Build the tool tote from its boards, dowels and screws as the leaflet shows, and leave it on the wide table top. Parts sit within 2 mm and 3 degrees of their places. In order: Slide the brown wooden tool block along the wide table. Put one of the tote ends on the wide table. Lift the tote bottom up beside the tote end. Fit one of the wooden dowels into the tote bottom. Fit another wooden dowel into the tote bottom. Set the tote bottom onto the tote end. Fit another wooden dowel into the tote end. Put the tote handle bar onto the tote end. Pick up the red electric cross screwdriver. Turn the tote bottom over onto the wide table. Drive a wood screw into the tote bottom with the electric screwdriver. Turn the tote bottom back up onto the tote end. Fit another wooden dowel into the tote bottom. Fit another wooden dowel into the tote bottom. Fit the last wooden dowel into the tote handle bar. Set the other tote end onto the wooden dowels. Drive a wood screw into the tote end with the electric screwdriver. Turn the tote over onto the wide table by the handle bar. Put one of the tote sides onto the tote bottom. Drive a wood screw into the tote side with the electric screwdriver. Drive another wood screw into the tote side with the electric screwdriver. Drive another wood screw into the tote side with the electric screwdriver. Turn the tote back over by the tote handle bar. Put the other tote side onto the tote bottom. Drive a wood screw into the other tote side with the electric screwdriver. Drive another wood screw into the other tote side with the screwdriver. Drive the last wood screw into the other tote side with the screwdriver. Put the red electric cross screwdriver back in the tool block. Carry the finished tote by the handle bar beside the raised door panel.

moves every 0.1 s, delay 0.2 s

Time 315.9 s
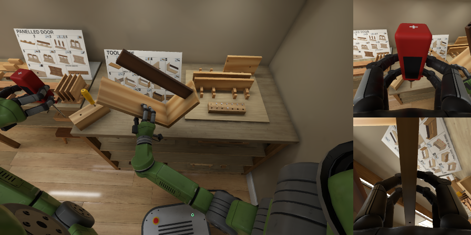C556 R463647359490500599433574493009t519489646i518514645m482513645r482488647e536642257 L392596337521535592598500478034t519525646i518474645m482474645r482525646e432620248

R487503497497498527500
R487503497497498527500m499454464r499548463
R487504496497498527500
R488505496497498526500
R490508497497498524500
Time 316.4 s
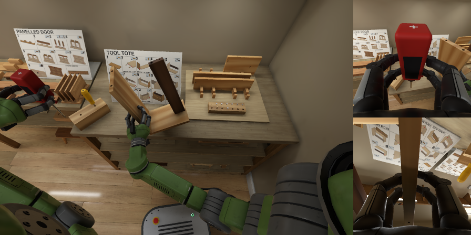C556 R455650358487500599405529487009t519489646i518514645m482512645r482487647e532643259 L392596337521535592598500478034t519525646i518474645m482474645r482525646e432620248

R494513498498498514500
R498517498
R501516498m500456465r500549461
R502513498501500498500
R502512499
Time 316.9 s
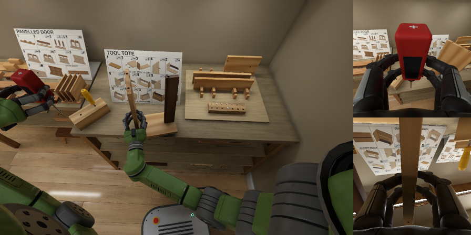C556 R451658357484500599401499484009t519489646i518513645m482511645r482486647e529643260 L392596337521535592598500478034t519525646i518474645m482474645r482525646e432620248

R501511499
R502508499
hold
hold
hold
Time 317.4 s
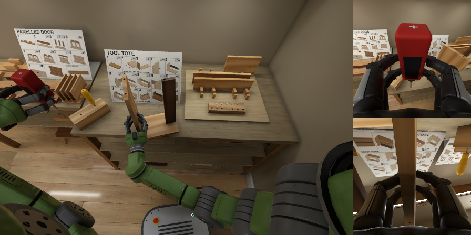C556 R451663357484499599401501484009t519488646i518513644m482512645r482488646e527643261 L392596338521534592598500478034t519525646i518474645m482474645r482525646e432620248

hold
hold
L502498500
hold
hold
Rt500534478i500455464m500454465r500548461 L501499499
hold
R501498499500500499500
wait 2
